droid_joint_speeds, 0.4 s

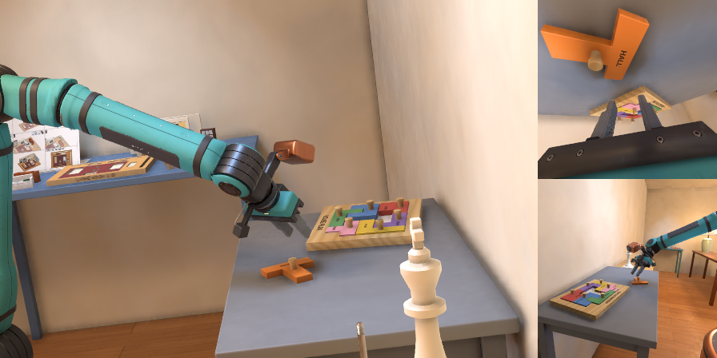R joints 13 8 108 48 55 -92, 771 -25 77, 40 53 -75, -80 60 0, 37. Camera 838 -1737 551, -6 98 -20, 99 3 -14

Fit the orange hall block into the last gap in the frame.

[0.24, 0.07, -0.07, -0.06, 0.33, -0.36, 0.66]
